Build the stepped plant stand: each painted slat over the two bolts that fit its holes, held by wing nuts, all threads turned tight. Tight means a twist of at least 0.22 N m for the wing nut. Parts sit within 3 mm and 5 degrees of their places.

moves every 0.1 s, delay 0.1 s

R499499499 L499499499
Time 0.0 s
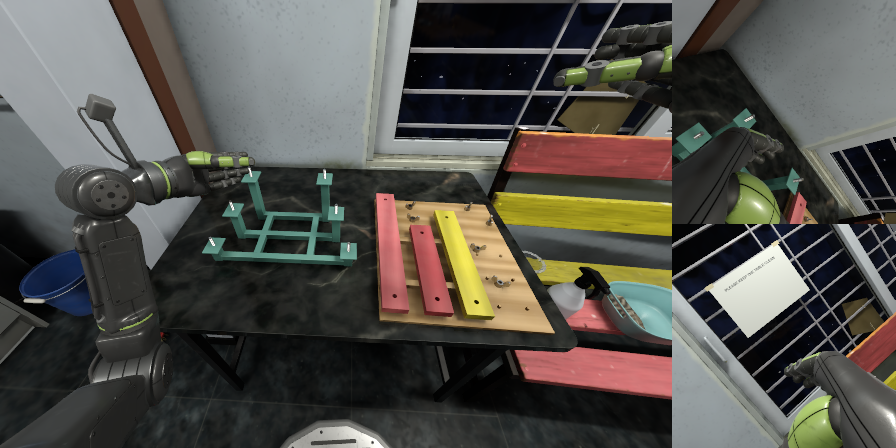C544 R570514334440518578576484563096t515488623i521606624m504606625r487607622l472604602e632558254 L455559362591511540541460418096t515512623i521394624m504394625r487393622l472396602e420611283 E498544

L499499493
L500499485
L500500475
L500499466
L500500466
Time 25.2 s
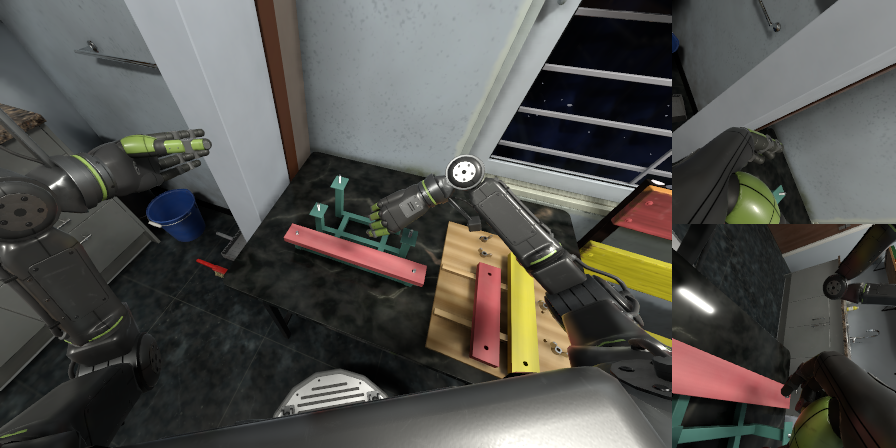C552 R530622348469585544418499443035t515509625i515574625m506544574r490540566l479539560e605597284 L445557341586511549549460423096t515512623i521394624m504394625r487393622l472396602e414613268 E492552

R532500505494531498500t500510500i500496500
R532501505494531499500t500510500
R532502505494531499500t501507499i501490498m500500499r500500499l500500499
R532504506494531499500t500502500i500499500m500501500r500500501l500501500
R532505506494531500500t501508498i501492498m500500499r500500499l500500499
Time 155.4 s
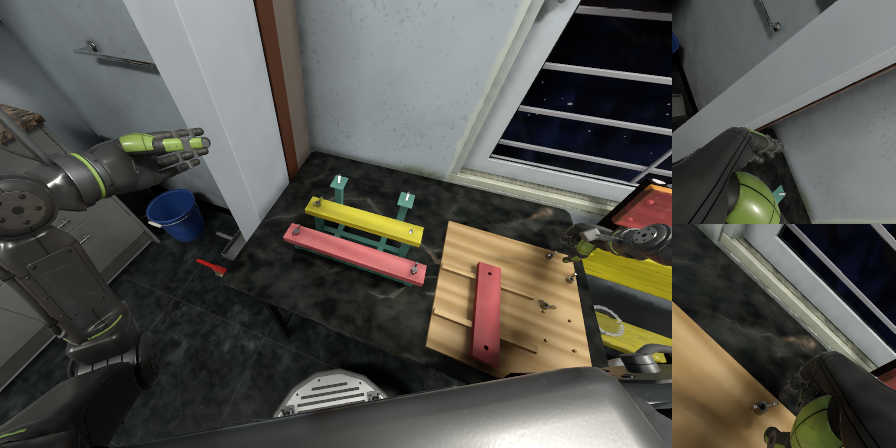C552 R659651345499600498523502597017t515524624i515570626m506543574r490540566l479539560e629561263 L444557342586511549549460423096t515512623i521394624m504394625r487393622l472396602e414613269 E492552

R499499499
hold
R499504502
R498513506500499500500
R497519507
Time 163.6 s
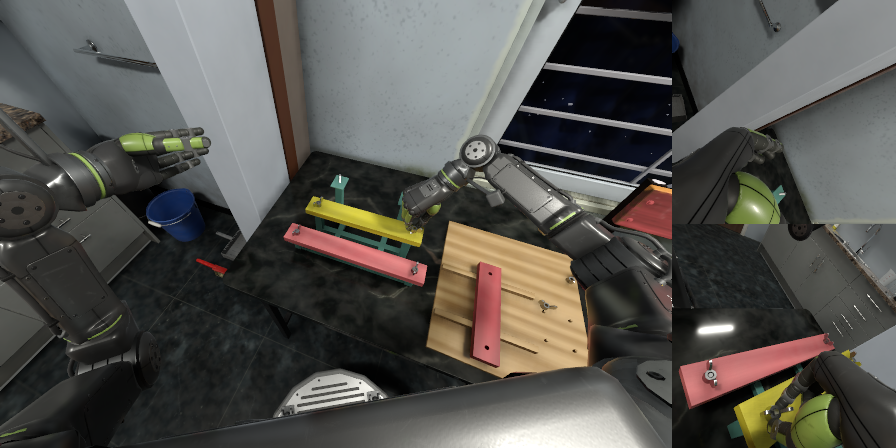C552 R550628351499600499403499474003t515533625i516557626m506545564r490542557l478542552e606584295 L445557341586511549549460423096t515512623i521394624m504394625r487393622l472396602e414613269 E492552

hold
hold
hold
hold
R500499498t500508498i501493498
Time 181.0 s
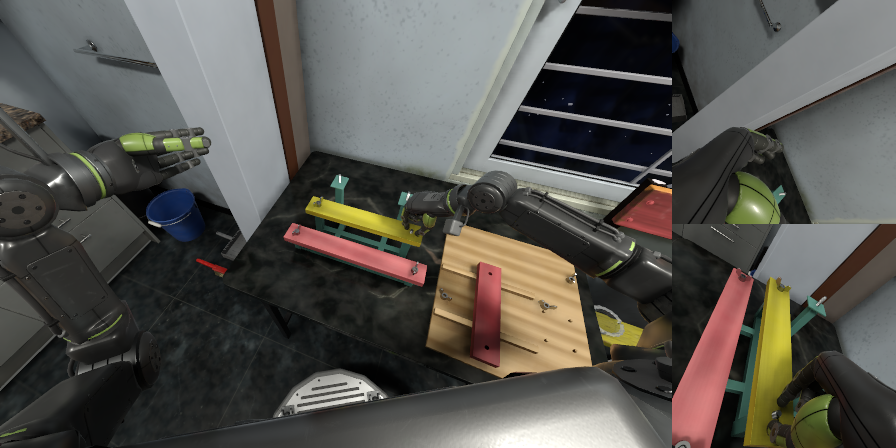C552 R550631350500600500427500568004t515533625i515561626m506543574r490540566l479539560e619580279 L445557342586511549549460423096t515512623i521394624m504394625r487393622l472396602e414613269 E492552

R500500498500526500500t501511497i502488496m500500497r500500497l500500498
R499500498500536500500t500501500i500499500m500500501r500500501l500499500
R498500498500541500500i500501500r500500501
R498500499500541500500t500497501i499502500l500500501
R499500500500537500500
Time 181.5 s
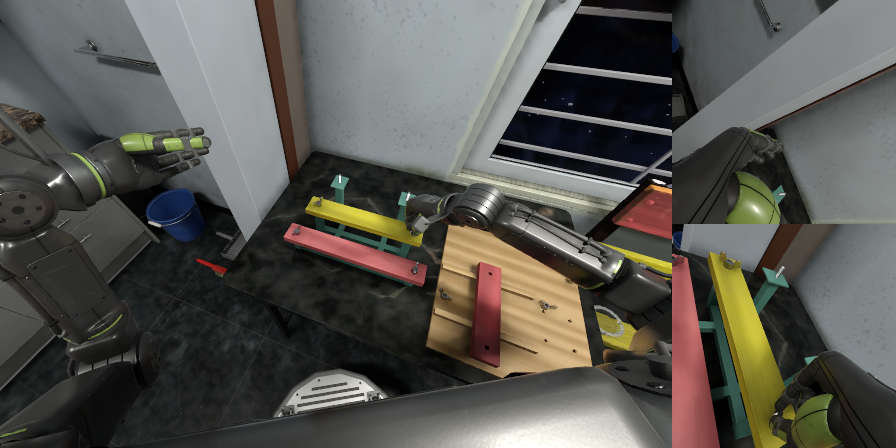C552 R549631350500600500477500597000t515537624i516557626m506543574r490540566l479539560e614589279 L445557342586511549549460423096t515512623i521394624m504394625r487393622l472396602e414613269 E492552

R499500500500532500500
R498500499500526500500
R498500499500519500500t502500500
R498500499500510500500
R499500499
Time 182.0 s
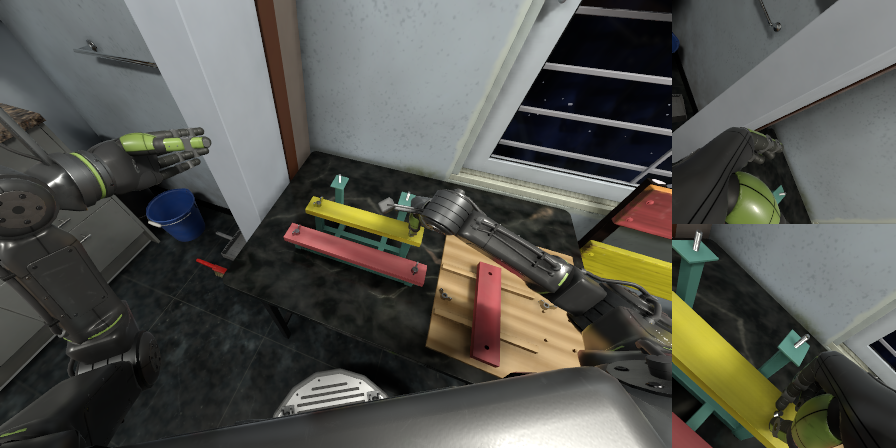C552 R549631350500600501525499597000t514536624i516558625m506543575r490540566l478539560e605598283 L445557342586511549549460423096t515512623i521394624m504394625r487393622l472396602e414613269 E492552

hold
hold
R499499499499492499500t502489500i499510500
R499498499499485499500t502487500i499512500
R500493499500483500500t501486500i499509500
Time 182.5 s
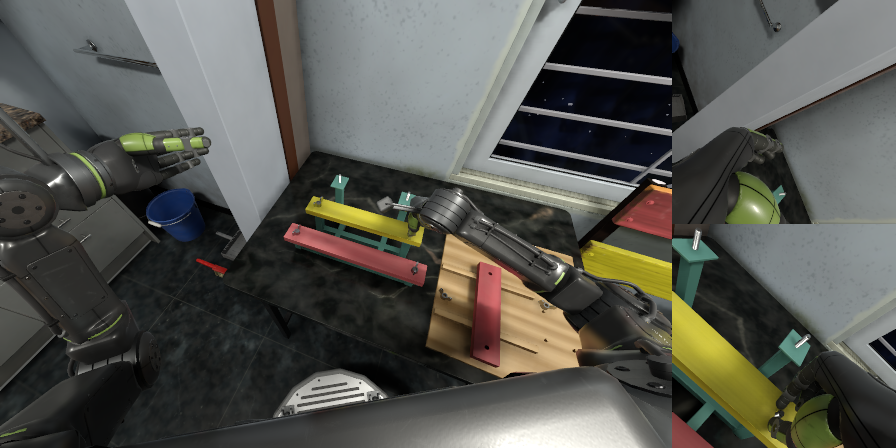C552 R549631350501600499518500598006t516532624i515562625m506543575r490540566l478539560e606597283 L445557342586511549549460423096t515512623i521394624m504394625r487393622l472396602e414613269 E492552

R500488499500483500500t499496500i500503500
R500485499500482500500t499501500i500499500
R500485499500481500500t499503500
R502490500500478500500
R503495500500475500500
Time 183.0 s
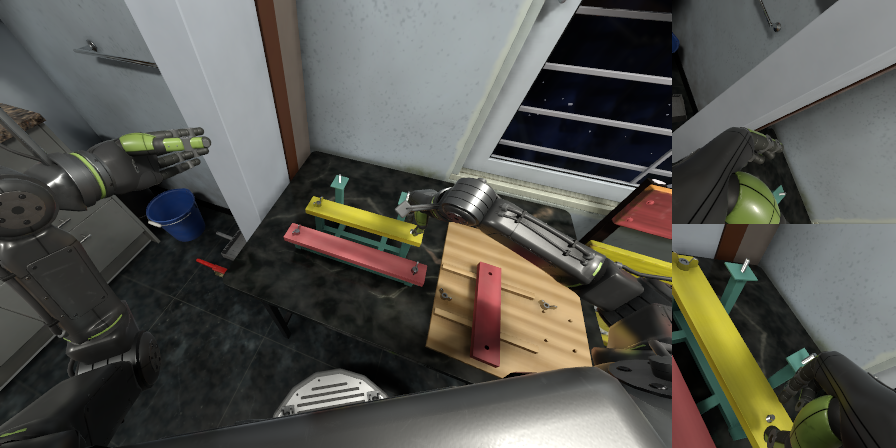C552 R549625350501600499479501598015t515525624i515567625m506543575r490540566l478539560e614587281 L445557342586511549549460423096t515512623i521394624m504394625r487393622l472396602e414613269 E492552

R502497499500474501500
R501499499500475501500
R500504499500484500500
R500508499
R499510499
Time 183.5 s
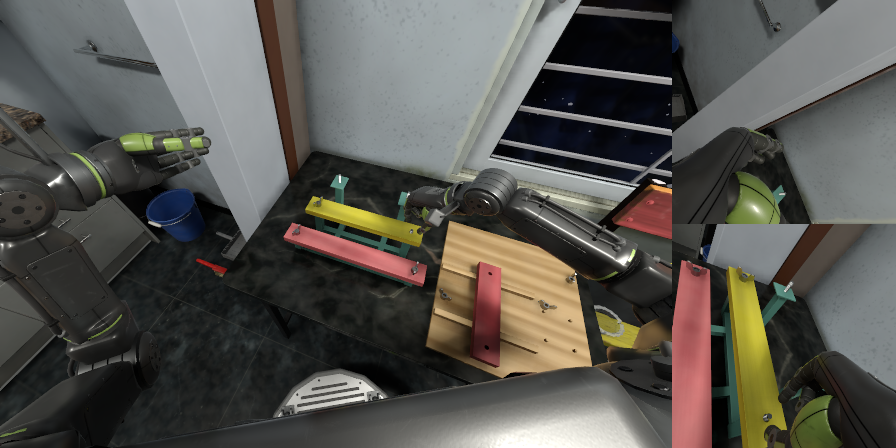C552 R550627350501600499448501585015t515526624i515567625m506543575r490540566l478539560e618582279 L445557342586511549549460423096t515512623i521394624m504394625r487393622l472396602e414613269 E492552

R499511499
R499509498
R500505499
R500502499
hold
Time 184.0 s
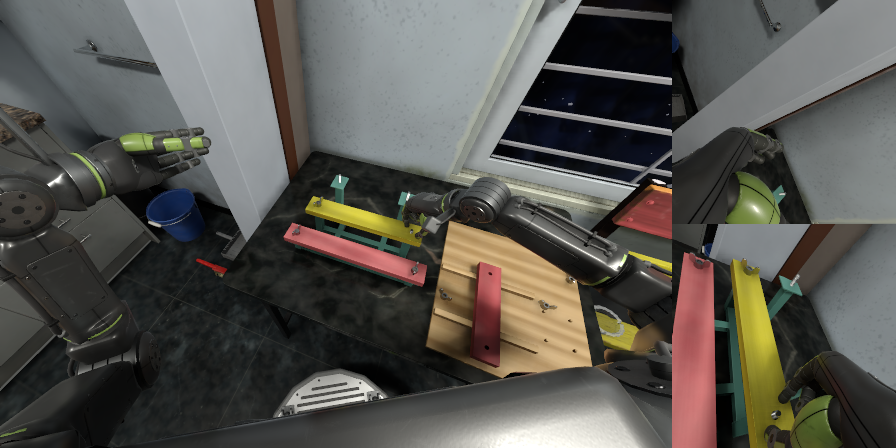C552 R550631350501600499448501585015t515526624i515567625m506543575r490540566l478539560e618584278 L445557342586511549549460423096t515512623i521394624m504394625r487393622l472396602e414613269 E492552

hold
R499499499501501500500t500505500i500495500
Rt500502500i500498500m500500499
R500499498501503500500t500506499i501494499m500500498r500500498l501500499
R500499498500506501500t501512497i502488497m500500497r500500497l501500497e501499500
R500499499500510501500t501514496i502486496m500500497r500500497
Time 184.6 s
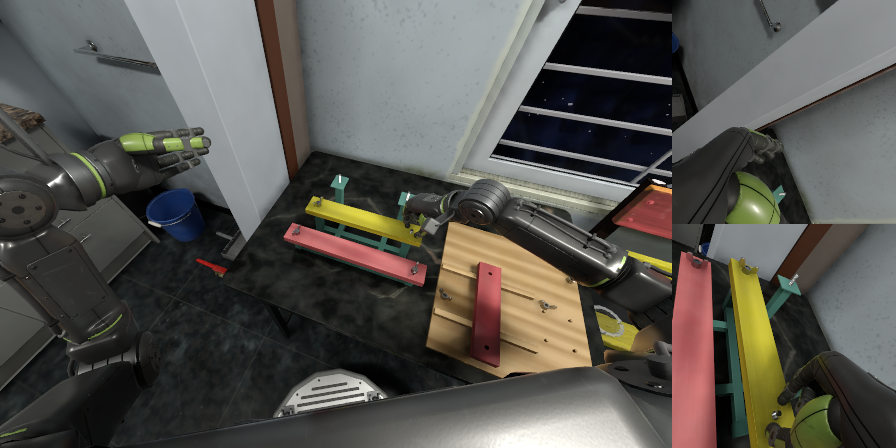C552 R550631350500600500451500587008t515530624i516563625m506543573r490540565l479539559e618584277 L445557342586511549549460423096t515512623i521394624m504394625r487393622l472396602e414613269 E492552

R499499500500516500500t501511497m500500497r500500497l501500497
R499499499500526500500t500507498i500492497m500500497r500500497l501500498
R499499499500535500500m500500497r500500497l500500498
R498499499500540500500m500500497r500500497l500500498
R498499499500541500500t501507498i501492498m500500497r500500497l500500498
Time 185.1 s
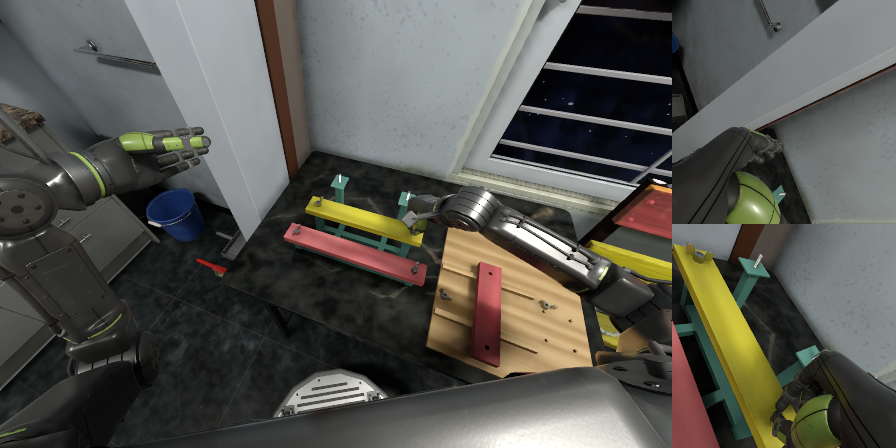C552 R549631350500600500487500599000t515539622i516556623m506543569r490540561l479539555e614590279 L445556342586511549549460423096t515512623i521394624m504394625r487393622l472396602e414612269 E492552

R499499499500538500500m500500497l500501498
R500500499500532499500t501505499i501494498m500500497r500501498l500501498
R500501499500525499500t500498501i500500501m500501498
R501501499499518500500t499498501m500501500r499502500l500501500
R501501498499510500500m500500502r499501501l500500501
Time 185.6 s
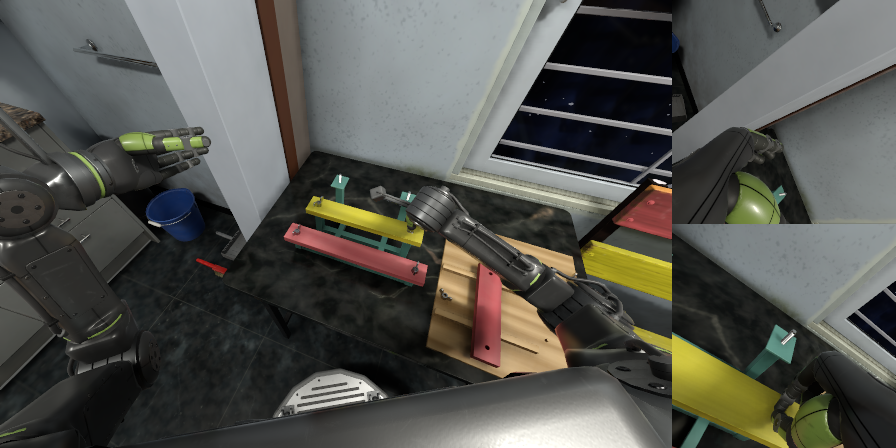C552 R549630351500600501551499586000t516541622i517553624m506544565r490541558l479540552e597603287 L445557341586511549549460423096t515512623i521394624m504394625r487393622l472396602e415612269 E492552

R501501498t499501500i500498499r500501502l500500502
Rt500503500i500497499r500500501
Rt500504499i500495498l501500500
R501501498499498499500m500501499r500500499l500500499
R501501498499492499500t500499500i500500499m500500501r500500501l500500501
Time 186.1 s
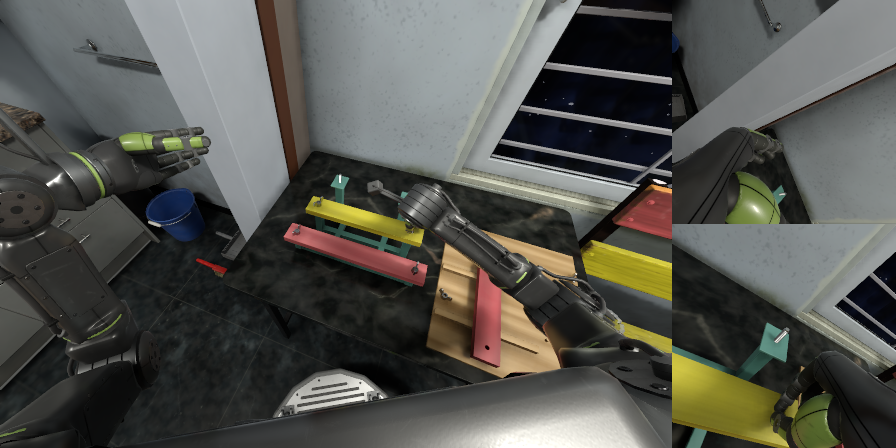C552 R549630351500600501556499583000t516541622i517553624m506544566r490541559l479540553e595604287 L445556341586511549549460423096t515512623i521394624m504394625r487393622l472396602e414612269 E492552

R501500499498485499500t500491501i499508501m500499504r500499504
R501495499499482500500t499486502i498513502m500498505l501499506e518486496
R501489498499481500500t499487502i498514502m500498504
R501485499500481500500m500500502r500500502
R501486499500479500500t500497500i500503500m500500502r500500502
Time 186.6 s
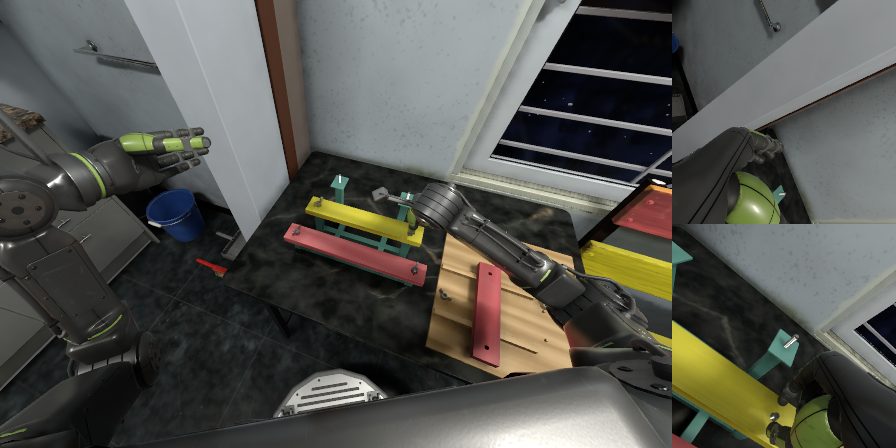C552 R549627351501600499528500596012t515527625i515567625m506542572r490540564l479539559e603598285 L445557341586511549549460423096t515512623i521394624m504394625r487393622l472396602e414613269 E492552

R502490498500469500500m500501502r500500502
R504495498500461500500r500500502
R503502498500472501500
R501507498m500501501
R500511499
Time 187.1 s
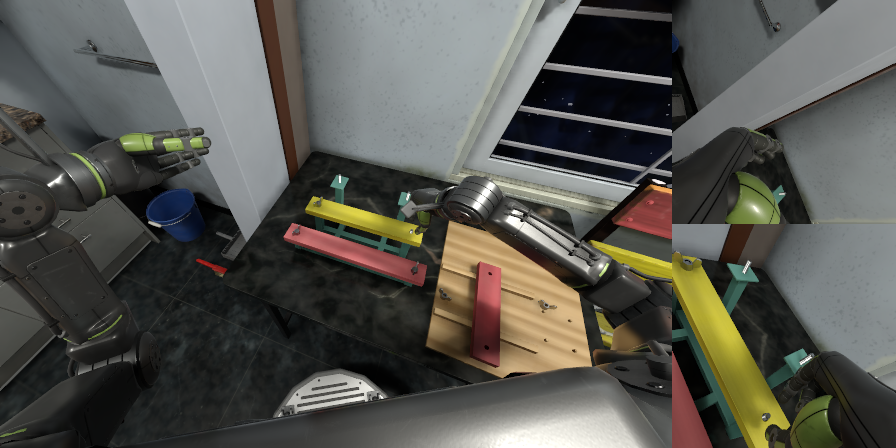C552 R550626350500600499483501599014t515526624i515567625m506543573r490540566l479539559e614589279 L445557342586511549549460423096t515512623i521394624m504394625r487393622l472396602e414613269 E492552

R500511500
R499508499
R500505498
R500502499
hold
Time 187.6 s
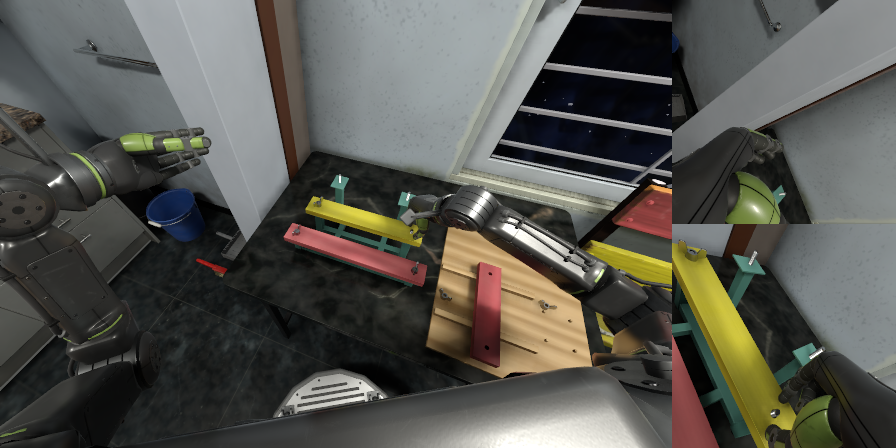C552 R550631350500600499483501599014t515526624i515567625m506543574r490540566l479539559e614590278 L445557342586511549549460423096t515512623i521394624m504394625r487393622l472396602e414613269 E492552

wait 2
Rt500509500i500490500
R499498499501501500500t500504499i500496499r500500499
R498498499501503500500t500503500i500497500r500499500
R498498499500506500500t500503500i500496500r500499500
R499498499500510500500t500502501i500497501r500500501
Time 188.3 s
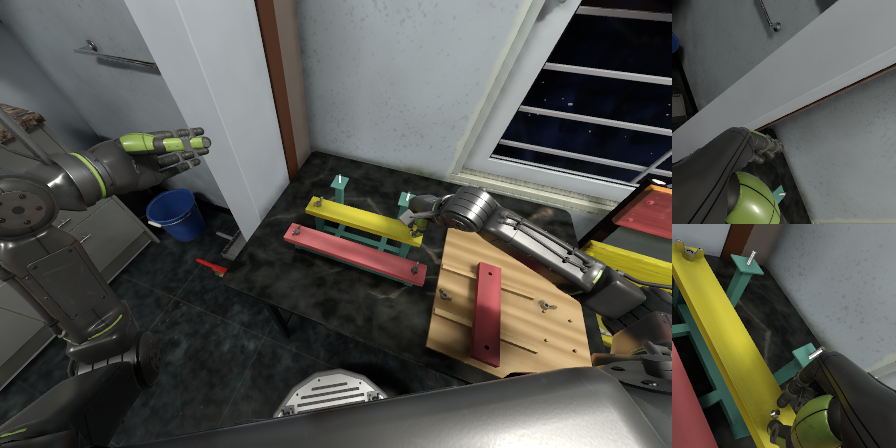C552 R550631350500600500486500599007t515531624i515562625m506544574r490540566l479539559e613591279 L445557342586511549549460423096t515512623i521394624m504394625r487393622l472396602e414613269 E492552

R499498499500516500500t500503500i500496500
R499499499500526500500i500497499r500501500
R498499500500535500500t501508498i502491497m500500498r500500498l500500499
R498499500500540500500t500502499i500497499m499500500r500500499l500499500
R499499499500540499500t501506498i501494498m500500499r500500498l500500499
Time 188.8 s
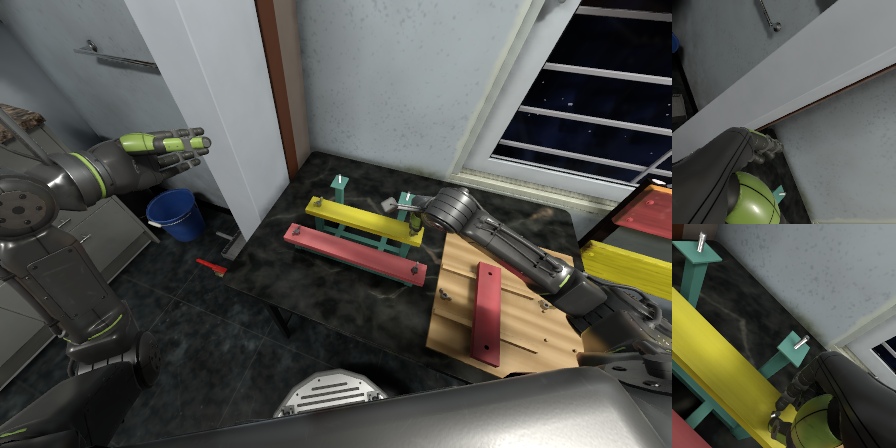C552 R549630351500600500531500595000t515537623i516555624m506544573r490540565l479539559e600602284 L445557342586511549549460423096t515512623i521394624m504394625r487393622l472396602e414613269 E492552

R499499499500530499500t500503499m500500497r500500498l500500498e471512516
R499500499500518499500r500500497
R500500499500512500500m500500497l500500497
R499499499500511500500m500500497r500501498e494497510
R497499499500510500500i500498500r500501498l500501498e511471524
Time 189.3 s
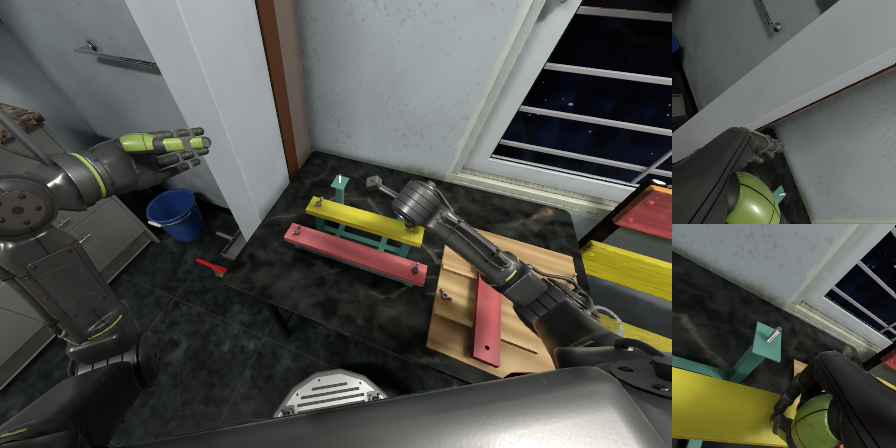C552 R549630351500600500567500575000t516540623i517553624m506544570r490540563l479539557e591605289 L445557341586511549549460423096t515512623i521394624m504394625r487393622l472396602e415613269 E492552

R499500499500513500500t500501500m500500498e519453533
R503500499499516500500t500503499i500496499m500500498r500501498l500501499e513452531
R503500499499512501500t500496502i499506502m500500506r500499505l500499504e505469520
R502500498i499508502m500500506
hold
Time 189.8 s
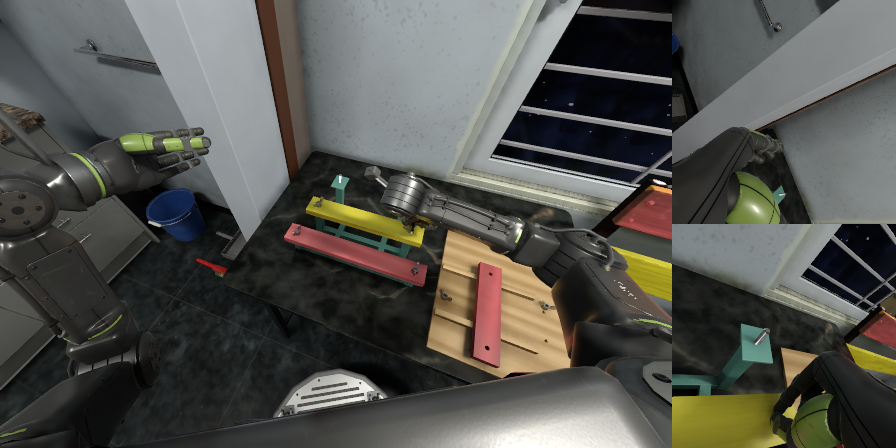C552 R549630351500600500582499557000t515538624i516554625m506544571r490540563l478540557e597587302 L445557341586511549549460423096t515512623i521394624m504394625r487393622l472396602e415613269 E492552

R500499498500500500500t500499500m500500502
Ri499500500l501500501
Ri500499500
R500499499500496500500t499490500i499508500
R500498499500489500500
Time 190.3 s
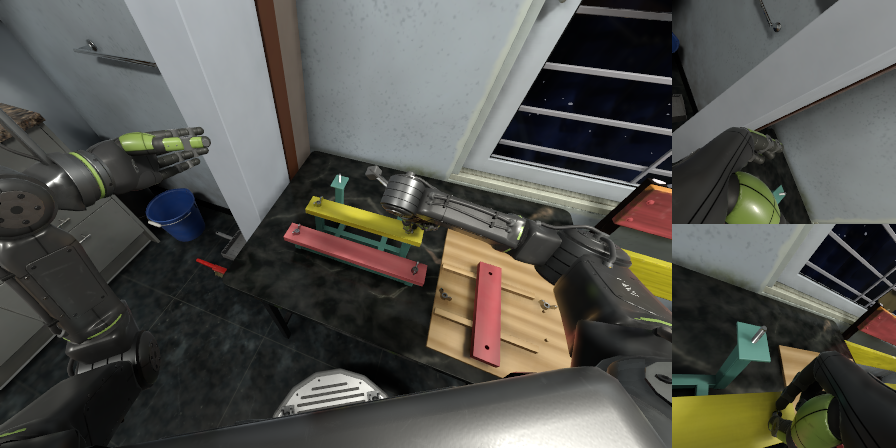C552 R549630351500600500582500557000t515536624i516559626m506544574r490540566l479539559e597587302 L445557341586511549549460423096t515512623i521394624m504394625r487393622l472396602e414612269 E492552

R500495499500484500500t500492500
R500490499500483500500
R500487499500483500500
R500485499500482500500
R501487499500480500500
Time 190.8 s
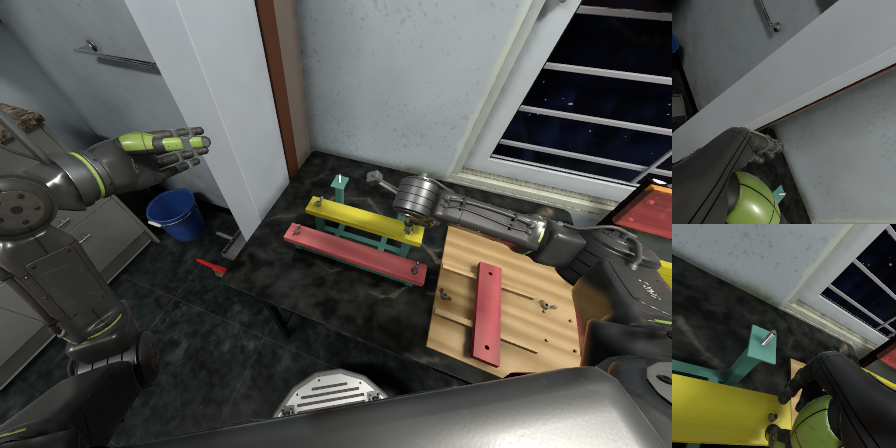C552 R549627351500600500565500576013t515527624i515567626m506544574r490540566l479539560e602583299 L445556341586511549549460423096t515512623i521394624m504394625r487393622l472396602e414612269 E492552

R501491498501477500500
R501497497501480500500
R501504497500489500500
R501510498
R500511499e501500499
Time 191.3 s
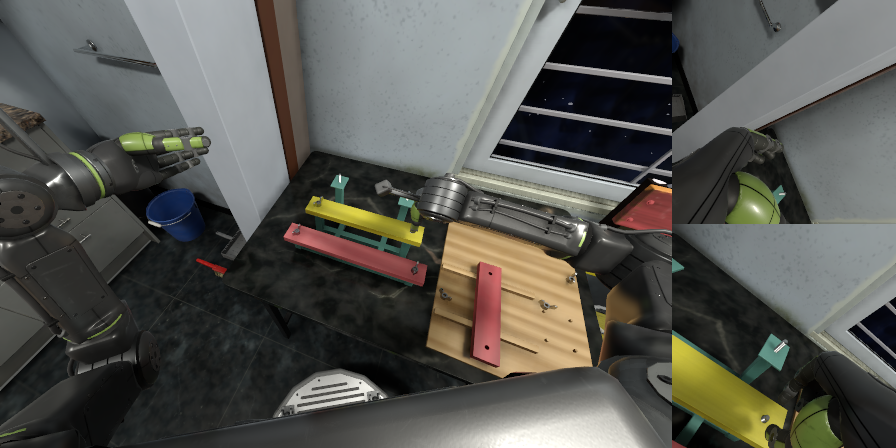C552 R550625350501600500535500593014t515527624i515567626m506544574r490540566l479539560e610578294 L445556341586511549549460423096t515512623i521394624m504394625r487393622l472396602e414613269 E492552

R499509500
R500506500
R500504499
hold
hold
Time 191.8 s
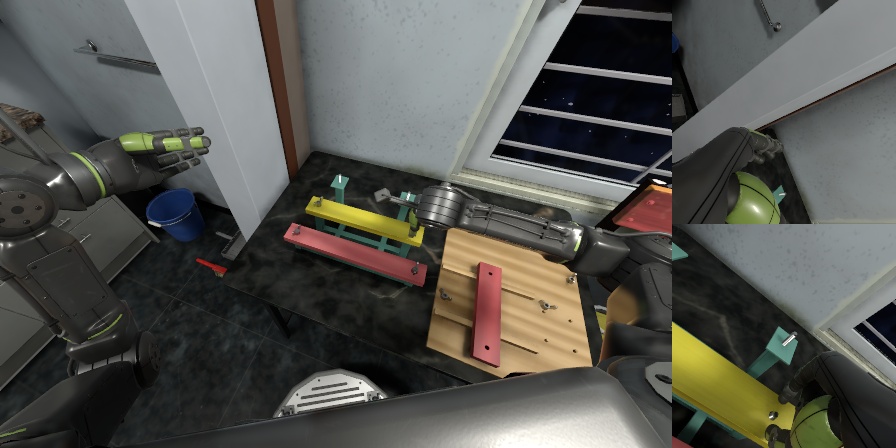C552 R550629350500600500536500593014t515527624i515567626m506544574r490540566l479539560e611579293 L445557341586511549549460423096t515512623i521394624m504394625r487393622l472396602e414613269 E492552

hold
R499496499t500498500i500502499
R499493499
R499487499i500502500
R501481498500499500500
R504475494500492500500
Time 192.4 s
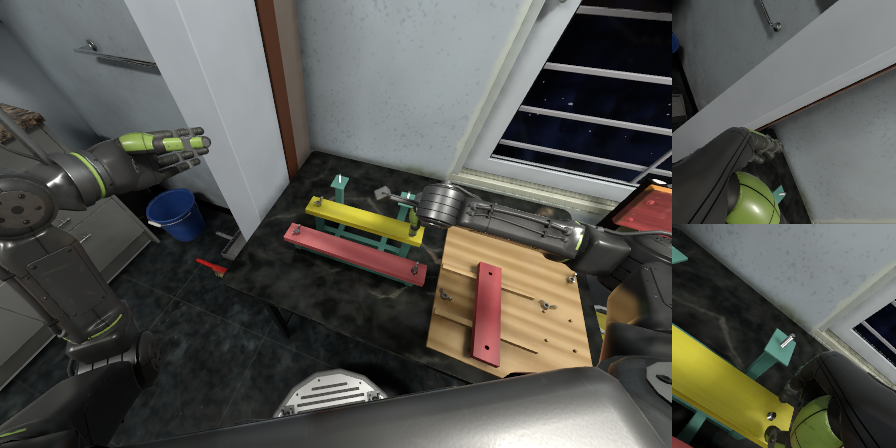C552 R550626350500600500536500593016t515525624i515569625m506544574r490540566l479539560e611577294 L445557341586511549549460423096t515512623i521394624m504394625r487393622l472396602e414613269 E492552

R506473488500484500500
R510482483500475500500
R513495480500469500500
R513504479500467501500
R513509478500467501500
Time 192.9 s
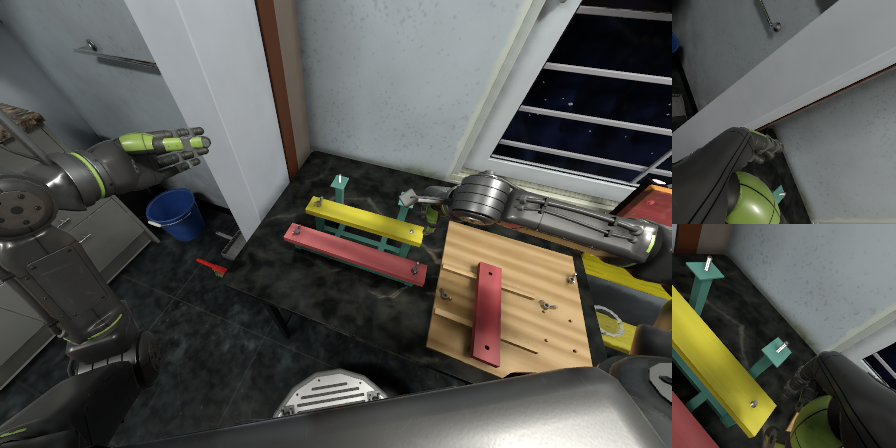C552 R555618343500600500496500600016t515525624i515569626m506544574r490540566l479539560e624565278 L445557341586511549549460423096t515512623i521394624m504394625r487393622l472396602e414613269 E492552

R513514478500466500500
R513516479500467500500
R513517480500468500500
R512517481500469500500
R511518482501470500500
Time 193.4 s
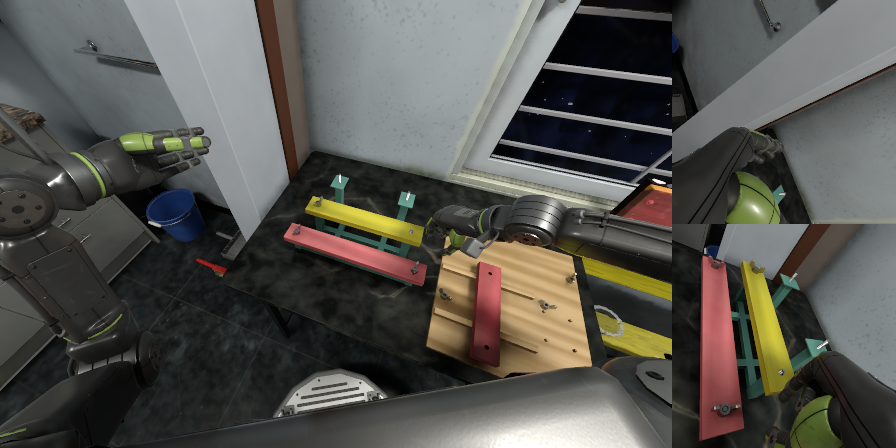C552 R561626332500600499440500580016t515525624i515569626m506544574r490540566l479539560e630554264 L445557342586511549549460423096t515512623i521394624m504394625r487393622l472396602e414613269 E492552

R511519482501472500500
R511520482500472500500
R511522482500471500500
R510524482500471500500
R510526481500471500500
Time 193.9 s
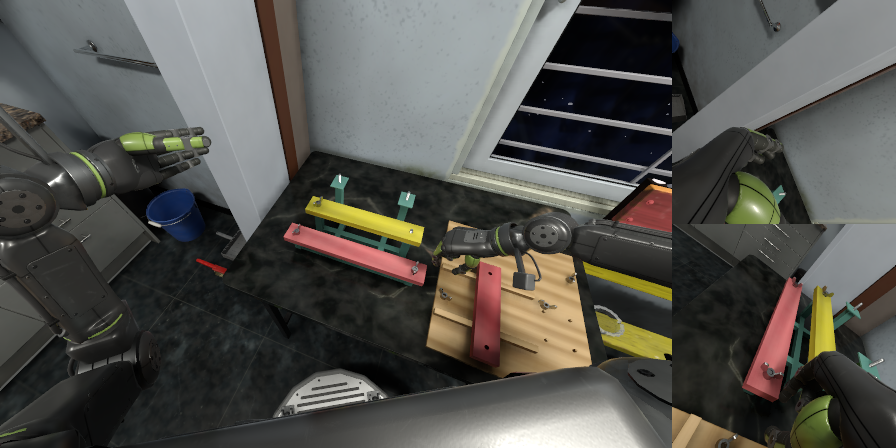C552 R568638323499600499408499539016t515525624i515569626m506544574r490540566l479539560e630555264 L445557342586511549549460423096t515512623i521394624m504394625r487393622l472396602e414613269 E492552

R509527482500472500500
R506524487500480500500
R503519492500488500500
R501510496
hold
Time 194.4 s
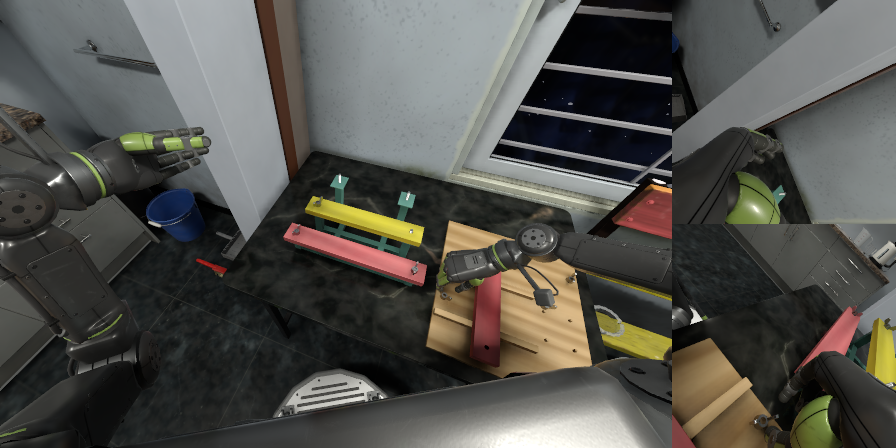C552 R571651317498600499400498503016t515525624i515569626m506544574r490540566l479539560e629561267 L445557342586511549549460423096t515512623i521394624m504394625r487393622l472396602e414613269 E492552

hold
R499506499500499499500
R500514499
R500518499500500499500
R500515500
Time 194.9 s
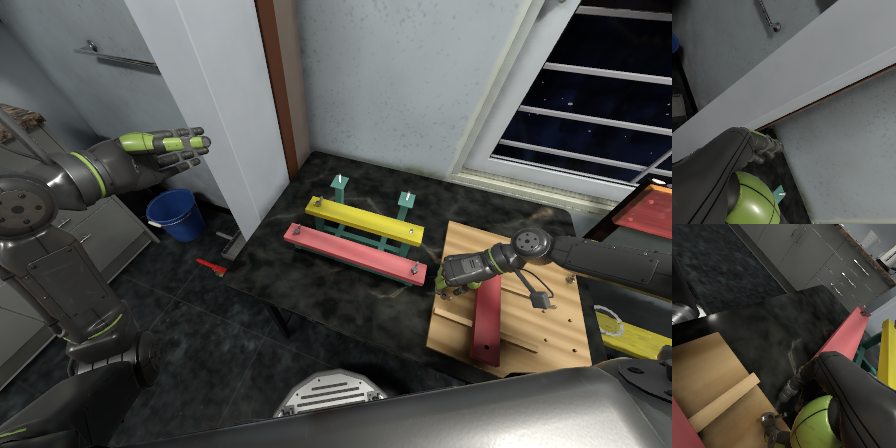C552 R572655317499600498400499502016t515525624i515569626m506544574r490540566l479539560e628564269 L445557342586511549549460423096t515512623i521394624m504394625r487393622l472396602e414613269 E492552

R499508499
R499502499
hold
hold
Rt500505500i500494500
hold
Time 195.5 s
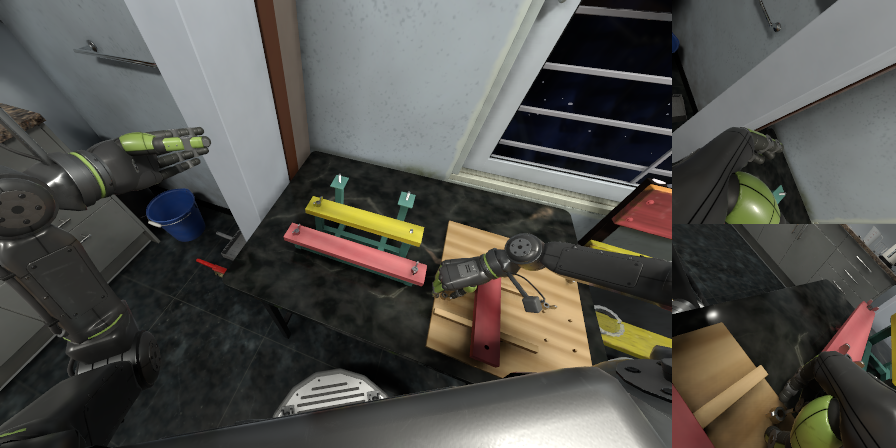C552 R572658317500600499400500503016t515525624i515569626m506544574r490540566l479539560e628565269 L445557342586511549549460423096t515512623i521394624m504394625r487393622l472396602e414613269 E492552

Ri500494500
Rt500504500i501494500
Ri501494500
Rt500503500i501494500
Rt500504500i501494500
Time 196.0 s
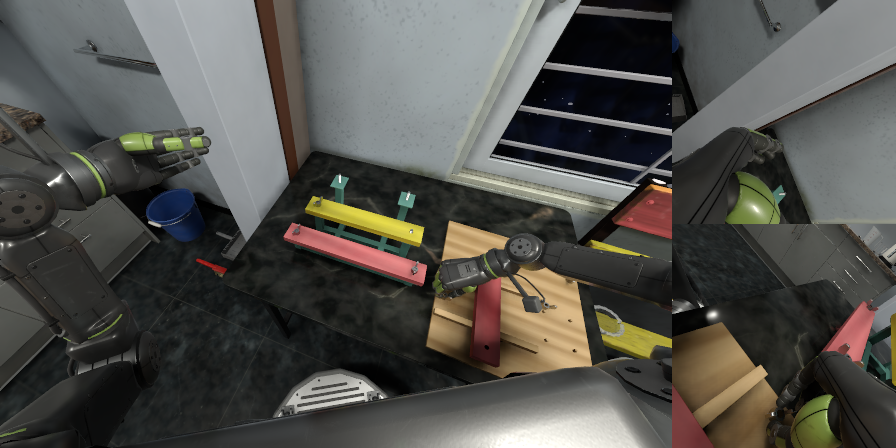C552 R572658317500600499400500503005t515531624i516560626m506544574r490540566l479539560e628565269 L445557342586511549549460423096t515512623i521394624m504394625r487393622l472396602e414613269 E492552

Rt500502500i500497499
Rt501506498i501493497m500500498r500501498l500500498
Rt501507498m500500497r500500497
Rt500509498i501491498m500500497l501500497
Rt500509498i501492498m500500497r500500497
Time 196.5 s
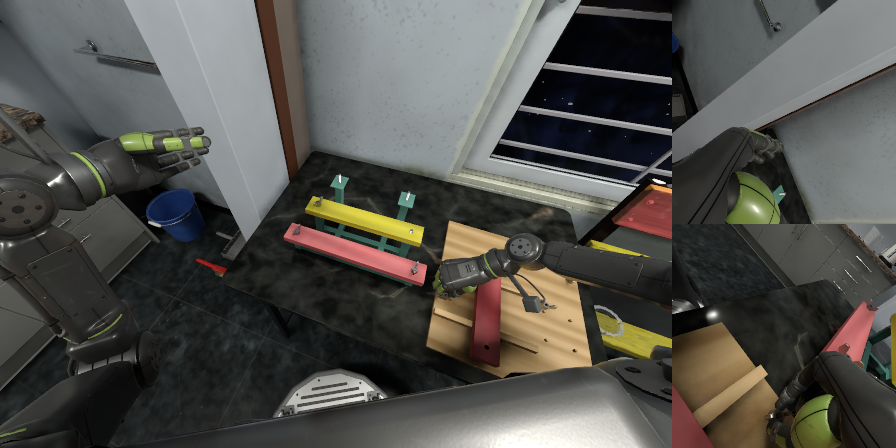C552 R572658317500600499400500503004t515532624i516557625m506544572r490540564l479539558e628565269 L445557342586511549549460423096t515512623i521394624m504394625r487393622l472396602e414613269 E492552

Rm500500497r500500497l501500498
Rt501508498m500500497l500500498
Rm500500497r500500497l500500498
R500499499
R500497499m500500497l500501498
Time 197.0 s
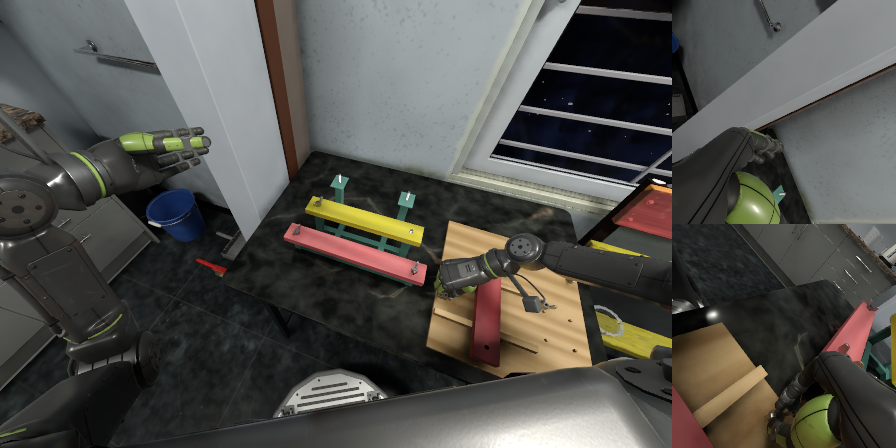C552 R572658317500600499400500503003t515532624i516557626m507544568r491540560l479539554e628565269 L445557342586511549549460423096t515512623i521394624m504394625r487393622l472396602e414613269 E492552

R500493499r499501498
R499487499
R498480500
R495471505500498500500m500501499r500502499l500501499
R491465510500497500500
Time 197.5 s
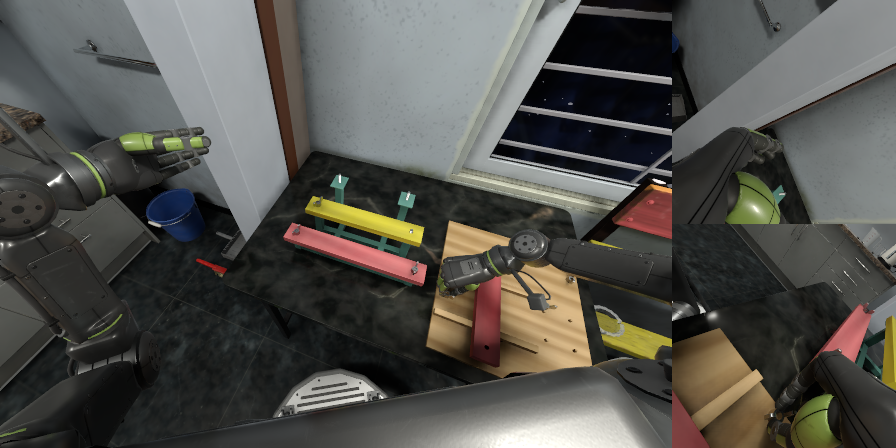C552 R571652317500600499400500502003t515532625i516557626m507544565r490541558l479540553e629562268 L445557342586511549549460423096t515512623i521394624m504394625r487393622l472396602e414613269 E492552

R486462518500495500500
R482461525500494500500e494502518
R479462529500493500500
R478464530500492500500
R476467531500492500500
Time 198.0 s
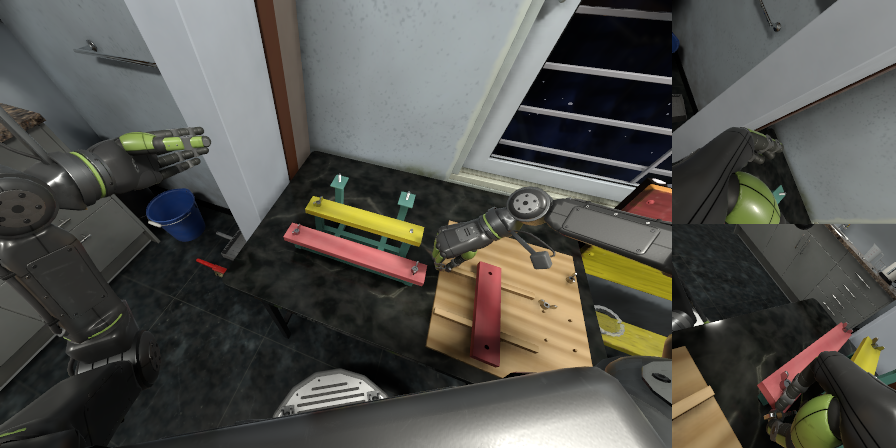C552 R563632330500600499400500491004t515532625i516557626m507545565r490542557l478541552e625563277 L445556342586511549549460423096t515512623i521394624m504394625r487393622l472396602e414612269 E492552

R476470533500492500500
R475474534500492500500
R477480531501492500500
R482491523501494499500
R489502514500496499500
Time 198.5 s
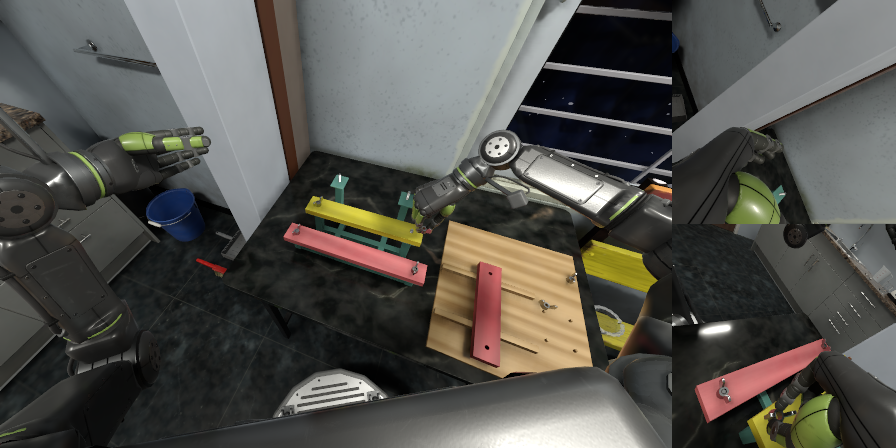C552 R551619347500600499403499477004t515532625i516557626m507545565r490542557l478541552e613568295 L445556341586511549549460423096t515512623i521394624m504394625r487393622l472396602e414612269 E492552

R494504506500498500500
R498501501
R500499499501500500500
hold
hold
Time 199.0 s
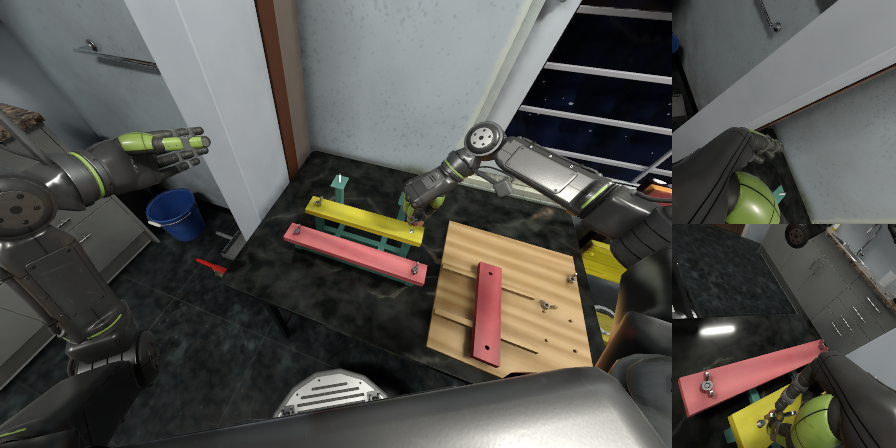C552 R549621350500600499403500474004t515532625i516557626m507545565r490542557l478541552e611569297 L445556341586511549549460423096t515512623i521394624m504394625r487393622l472396602e414612269 E492552

R499501499
R499503499
R500504499
R500504499
R500504499
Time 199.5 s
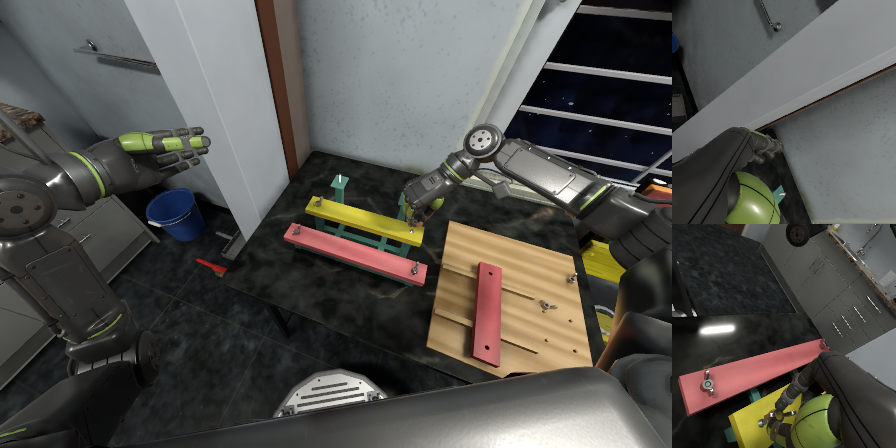C552 R549623350500600499403500474004t515532625i516557626m507545565r490542557l478541552e611570297 L445556341586511549549460423096t515512623i521394624m504394625r487393622l472396602e414612269 E492552

R500504499
R500504500
R500504500
R500504499
R499504499
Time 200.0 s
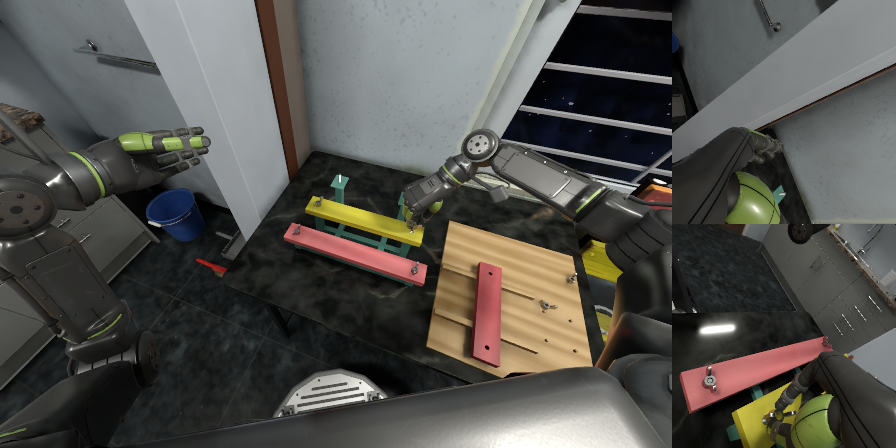C552 R549625350500600499403500474004t515532625i516557626m507545565r490542557l478541552e611571297 L445556341586511549549460423096t515512623i521394624m504394625r487393622l472396602e414612269 E492552

R499504499
R500504499
R500504499
R499504499
R499504499
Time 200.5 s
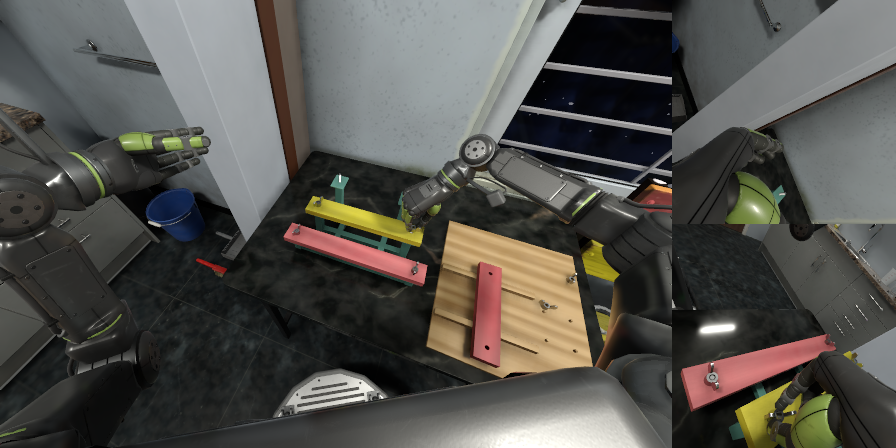C552 R549628350500600499403500474004t515532624i516557626m507545565r490542557l478541552e610572297 L445556341586511549549460423096t515512623i521394624m504394625r487393622l472396602e414612269 E492552

R500503499
R500499499
hold
hold
hold
